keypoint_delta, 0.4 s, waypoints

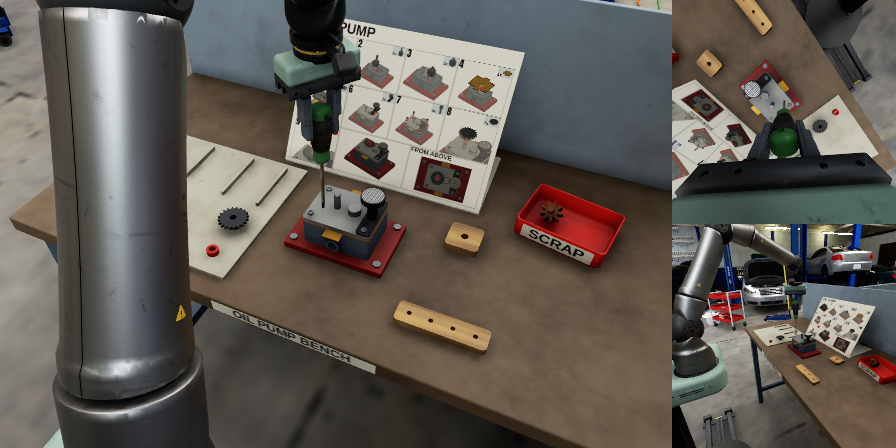R -30 476 688, 0 100 0, -87 0 -49, 33. Camera 741, -1 70 71, 100 1 0

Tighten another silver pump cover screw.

R482504509458500494543500504
